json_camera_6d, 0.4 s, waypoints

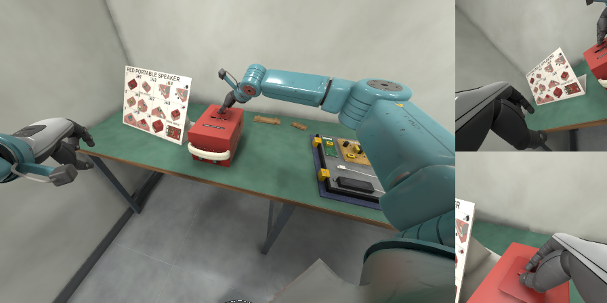R -24 -173 644, -61 51 60, 29 -56 78, 1, tips 16 35 124, 16 58 125, 7 44 66. L -316 4 350, -11 39 92, 26 90 -35, 23, tips 15 -20 124, 15 -73 125, 6 -43 74. Base. Head -29 43. Camera 483, 0 -73 -68
{"right": {"position": [-0.024, -0.173, 0.644], "rotation": [-0.734, -0.651, -0.193, 0.293, -0.560, 0.775], "gripper": 0.001, "thumb": [0.016, 0.035, 0.124], "index": [0.016, 0.058, 0.125], "middle": [0.007, 0.044, 0.066]}, "left": {"position": [-0.316, 0.004, 0.350], "rotation": [0.960, -0.194, 0.202, 0.255, 0.902, -0.349], "gripper": 0.023, "thumb": [0.015, -0.020, 0.124], "index": [0.015, -0.073, 0.125], "middle": [0.006, -0.043, 0.074]}, "base": [0.000, 0.000, 0.000], "head": [-0.499, 0.751]}

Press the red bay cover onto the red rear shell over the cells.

{"right": {"position": [-0.021, -0.172, 0.647], "rotation": [-0.734, -0.651, -0.193, 0.293, -0.560, 0.775], "gripper": 0.000, "thumb": [0.017, 0.041, 0.123], "index": [0.017, 0.052, 0.124], "middle": [0.007, 0.044, 0.067]}, "left": {"position": [-0.316, 0.004, 0.350], "rotation": [0.960, -0.194, 0.202, 0.256, 0.902, -0.349], "gripper": 0.023, "thumb": [0.015, -0.020, 0.124], "index": [0.014, -0.073, 0.125], "middle": [0.006, -0.043, 0.074]}, "base": [0.000, 0.000, 0.000], "head": [-0.499, 0.751]}
